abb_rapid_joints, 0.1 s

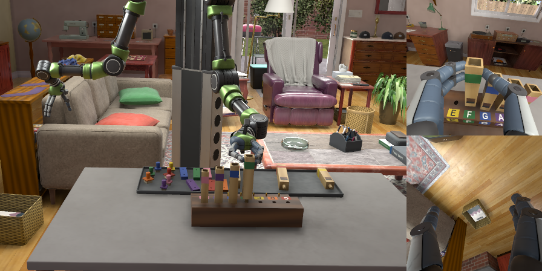R joints 55 13 78 -35 -112 -62, 275 -599 114, 0 0 -100, 100 0 0, 126, tips 0 -75 146, 12 74 147, -12 74 147. L joints 52 10 69 87 -55 -1, 566 629 218, 79 58 -19, 59 -81 -1, 24, tips 0 20 144, 12 -21 146, -12 -21 146. Torso joints 786. Base. Camera 1790 1198 722, -81 -49 -31, -53 85 3
T_ROB_R: MoveAbsJ [55.1,12.5,78.4,-34.7,-112.4,-62.5], vmax, fine, tool0;
T_ROB_R: g_MoveTo 126.1;
T_ROB_R: Set_thumb [0.0,-74.8,145.6];
T_ROB_R: Set_index [11.5,73.6,146.7];
T_ROB_R: Set_middle [-11.5,73.6,146.7];
T_ROB_L: MoveAbsJ [51.6,9.5,69.2,87.5,-55.0,-1.0], vmax, fine, tool0;
T_ROB_L: g_MoveTo 24.1;
T_ROB_L: Set_thumb [0.0,19.9,144.3];
T_ROB_L: Set_index [11.5,-21.3,146.1];
T_ROB_L: Set_middle [-11.5,-21.3,146.1];
Set_torso [786.3];
Set_base [0.0,0.0,0.0];

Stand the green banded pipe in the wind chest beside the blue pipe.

T_ROB_L: MoveAbsJ [52.1,10.7,64.6,90.7,-55.7,-5.0], vmax, fine, tool0;
T_ROB_L: g_MoveTo 9.5;
T_ROB_L: Set_thumb [0.0,1.4,136.6];
T_ROB_L: Set_index [11.5,-4.5,140.4];
T_ROB_L: Set_middle [-11.5,-4.4,140.2];
Set_base [0.0,-0.1,0.0];
